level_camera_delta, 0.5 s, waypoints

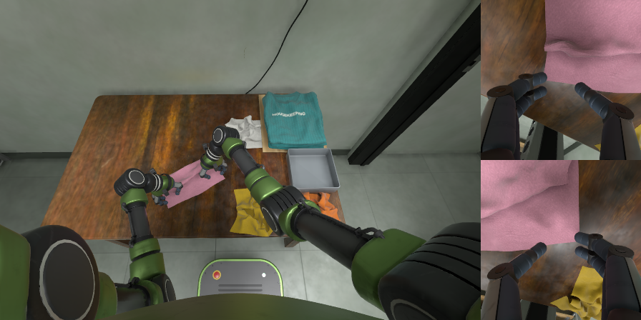R -112 861 424, 0 100 0, 87 0 50, 41, tips 0 -30 145, 12 28 147, -12 28 147. L -287 861 319, 0 100 0, 84 0 55, 40, tips 0 29 145, 12 -28 146, -12 -28 146. Base. Head 0 60. Camera 919, 0 87 50, 100 0 0

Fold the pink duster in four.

R500515498500500500501t500500500i500500500m500500500 L501515501500500500501t500501500i500500500m500500499 B500500500 E501500
